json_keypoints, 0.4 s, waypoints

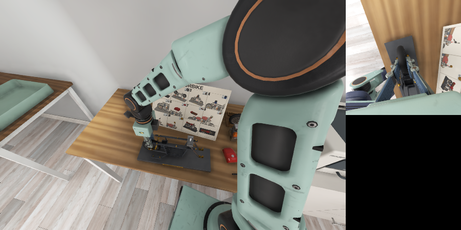R 220 377 111, 0 -1 -100, 97 23 0, 21. Base. Camera -8 164 649, 60 25 -76, 38 -92 0
{"arm": {"points": [220.1, 377.8, 230.9, 200.0, 372.4, 111.0, 239.6, 381.8, 110.8]}, "base": [0.0, 0.0, 0.000]}

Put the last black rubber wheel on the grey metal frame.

{"arm": {"points": [220.1, 377.8, 230.9, 192.6, 370.6, 111.0, 247.0, 383.5, 110.8]}, "base": [-0.1, -0.1, 0.000]}
